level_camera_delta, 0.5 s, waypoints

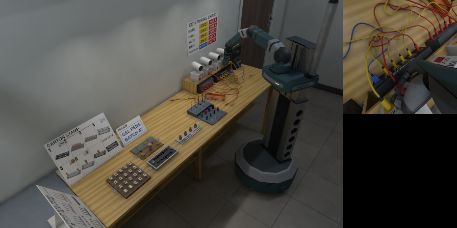R 482 1111 2307, 25 68 69, -51 70 -50, 0, tips 21 37 105, 19 57 108, 6 45 63. Base. Camera 1243, -4 59 81, 100 6 0

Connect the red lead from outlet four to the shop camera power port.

R496496506501500501500t499515491i503484490m500500500 B500500500
